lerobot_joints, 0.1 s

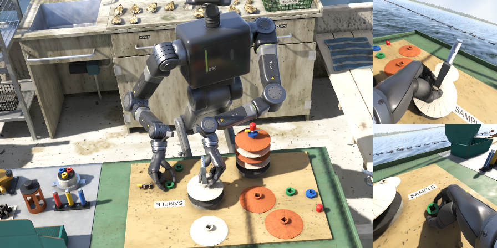R joints -26 25 12 127 -1 -55 91, 369 -374 23, 61 29 -74, 44 -90 0, 29, tips 16 16 124, 15 78 125, 6 44 74, -10 40 66, -21 39 60. L joints 63 -13 -91 73 5 -73 145, 492 -254 99, 38 -65 -66, -87 -50 0, 16, tips 16 -24 125, 15 -65 126, 7 -45 65, -10 -42 57, -21 -41 52. Torso joints 365. Base. Camera 1807 -693 1538, -74 22 -64, 34 94 -8
{"right_j1.pos": -26.3, "right_j2.pos": 24.7, "right_j3.pos": 11.6, "right_j4.pos": 127.4, "right_j5.pos": -0.5, "right_j6.pos": -55.0, "right_j7.pos": 91.2, "right_grip.pos": 31, "right_thumb_x.pos": 16.1, "right_thumb_y.pos": 16.4, "right_thumb_z.pos": 124.3, "right_index_x.pos": 15.1, "right_index_y.pos": 77.8, "right_index_z.pos": 125.2, "right_middle_x.pos": 6.2, "right_middle_y.pos": 43.6, "right_middle_z.pos": 73.8, "right_ring_x.pos": -10.0, "right_ring_y.pos": 40.3, "right_ring_z.pos": 66.1, "right_little_x.pos": -21.5, "right_little_y.pos": 38.9, "right_little_z.pos": 59.8, "left_j1.pos": 62.8, "left_j2.pos": -12.7, "left_j3.pos": -91.1, "left_j4.pos": 73.5, "left_j5.pos": 5.2, "left_j6.pos": -73.5, "left_j7.pos": 145.0, "left_grip.pos": 16, "left_thumb_x.pos": 15.9, "left_thumb_y.pos": -24.1, "left_thumb_z.pos": 124.5, "left_index_x.pos": 15.0, "left_index_y.pos": -64.7, "left_index_z.pos": 125.7, "left_middle_x.pos": 6.5, "left_middle_y.pos": -44.7, "left_middle_z.pos": 64.7, "left_ring_x.pos": -10.1, "left_ring_y.pos": -42.2, "left_ring_z.pos": 57.5, "left_little_x.pos": -21.3, "left_little_y.pos": -41.1, "left_little_z.pos": 52.1, "t1.pos": 364.7, "forward.pos": 0.0, "left.pos": 0.0, "turn_left.pos": 0.0}

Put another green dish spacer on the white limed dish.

{"right_j1.pos": -26.3, "right_j2.pos": 24.6, "right_j3.pos": 11.5, "right_j4.pos": 127.2, "right_j5.pos": -0.6, "right_j6.pos": -55.0, "right_j7.pos": 91.2, "right_grip.pos": 32, "right_thumb_x.pos": 12.2, "right_thumb_y.pos": 14.4, "right_thumb_z.pos": 125.2, "right_index_x.pos": 14.9, "right_index_y.pos": 77.5, "right_index_z.pos": 125.2, "right_middle_x.pos": 6.2, "right_middle_y.pos": 43.9, "right_middle_z.pos": 73.5, "right_ring_x.pos": -10.1, "right_ring_y.pos": 40.2, "right_ring_z.pos": 66.2, "right_little_x.pos": -21.5, "right_little_y.pos": 38.9, "right_little_z.pos": 59.0, "left_j1.pos": 62.6, "left_j2.pos": -12.7, "left_j3.pos": -91.2, "left_j4.pos": 73.2, "left_j5.pos": 5.1, "left_j6.pos": -73.2, "left_j7.pos": 145.1, "left_grip.pos": 1, "left_thumb_x.pos": 16.0, "left_thumb_y.pos": -36.6, "left_thumb_z.pos": 121.5, "left_index_x.pos": 16.8, "left_index_y.pos": -53.6, "left_index_z.pos": 122.7, "left_middle_x.pos": 6.5, "left_middle_y.pos": -44.7, "left_middle_z.pos": 63.9, "left_ring_x.pos": -10.1, "left_ring_y.pos": -43.2, "left_ring_z.pos": 56.5, "left_little_x.pos": -21.3, "left_little_y.pos": -42.1, "left_little_z.pos": 51.1, "t1.pos": 364.6, "forward.pos": 0.1, "left.pos": 0.2, "turn_left.pos": 0.0}
